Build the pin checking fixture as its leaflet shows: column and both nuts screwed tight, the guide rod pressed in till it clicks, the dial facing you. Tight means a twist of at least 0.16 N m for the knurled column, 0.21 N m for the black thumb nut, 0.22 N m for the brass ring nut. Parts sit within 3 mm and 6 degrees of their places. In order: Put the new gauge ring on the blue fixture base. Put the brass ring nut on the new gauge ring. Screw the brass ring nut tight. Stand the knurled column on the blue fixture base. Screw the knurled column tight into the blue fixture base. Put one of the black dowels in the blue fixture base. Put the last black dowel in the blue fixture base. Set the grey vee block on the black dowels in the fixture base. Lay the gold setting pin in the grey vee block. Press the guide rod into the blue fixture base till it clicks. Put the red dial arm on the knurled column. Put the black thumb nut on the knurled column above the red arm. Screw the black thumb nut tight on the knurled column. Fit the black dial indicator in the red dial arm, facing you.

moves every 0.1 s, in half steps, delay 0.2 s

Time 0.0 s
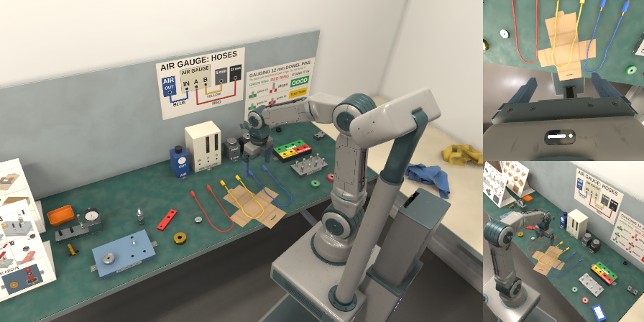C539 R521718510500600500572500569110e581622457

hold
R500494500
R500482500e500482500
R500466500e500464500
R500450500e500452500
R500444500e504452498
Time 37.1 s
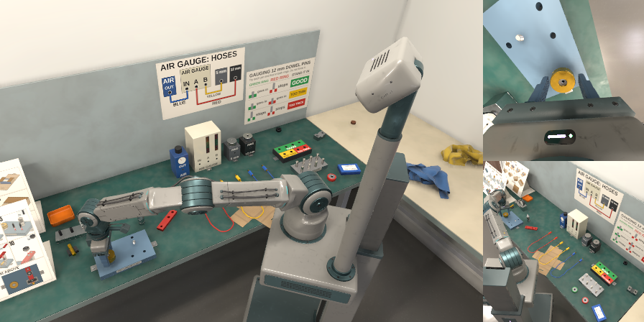C539 R389763436499600500523500403058e472676430

R500498500500388500500
R500498500500388500500
R501500502500388500500
R500500500500388500500
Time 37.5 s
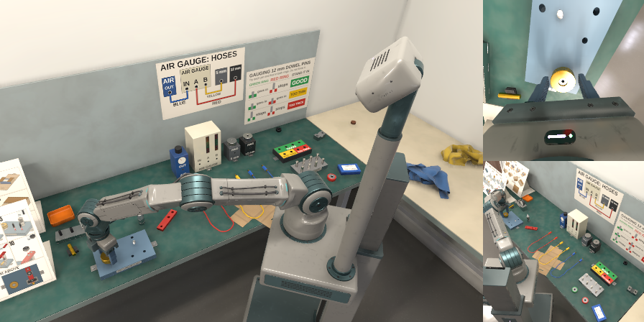C539 R389763436499600500584501446058e472674432

R500500500500390500500
R500500500502390499500
R500500500502388499500
R500498500500388500500
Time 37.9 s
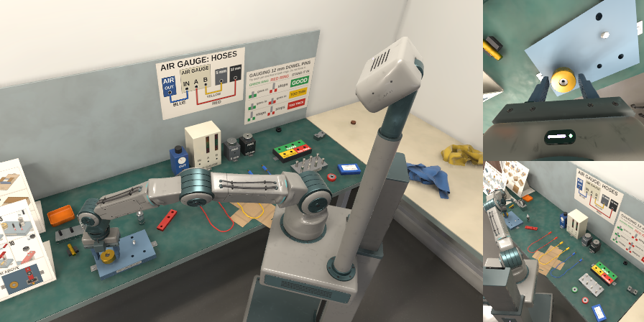C539 R389763437499600500598501521058e472672436

R500498500500388500500
R501500502500388500500
R500502500502388499500
R501500502502390499500
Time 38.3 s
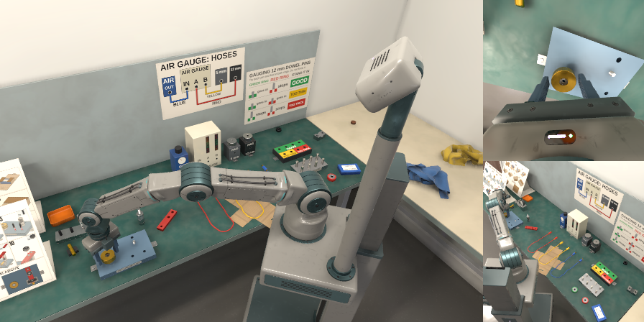C539 R389763436499600500545501589058e471671441

R502498499501390497500
R500498500499388498500
R500500500500388500500
R501500502500388500500
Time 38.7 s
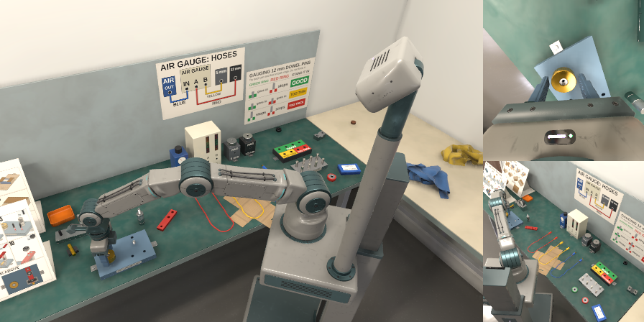C539 R389763436500600500469500595058e470671445

R502500499502388499500
R500500500502390499500
R499500498500390500500
R500500500500388500500
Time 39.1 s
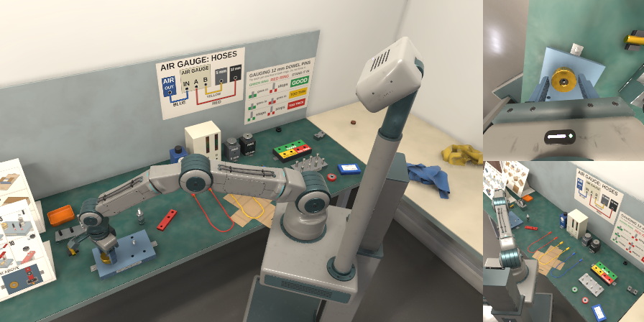C539 R389763437499600500411499545058e470671449

R501500502500388500500e500500513
R501500502500388500500
R500500500500390500500
R500500500500390500500
